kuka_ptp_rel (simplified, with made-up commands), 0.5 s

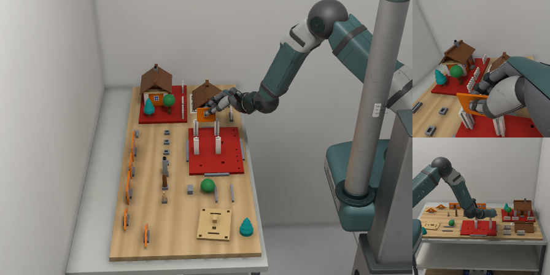R joints -45 52 105 -39 65, 504 499 123, 2 80 -60, 100 -2 1, 0, tips 16 38 124, 24 53 125, 6 54 125. Torso joints 687. Base. Camera -996 527 1118, 81 -1 -59, -2 -100 -1

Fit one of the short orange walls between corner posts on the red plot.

PTP_REL {A1 0.02, A2 6.43, A3 -3.08, A4 -3.36, A5 -0.01}
GRIP(0.0)
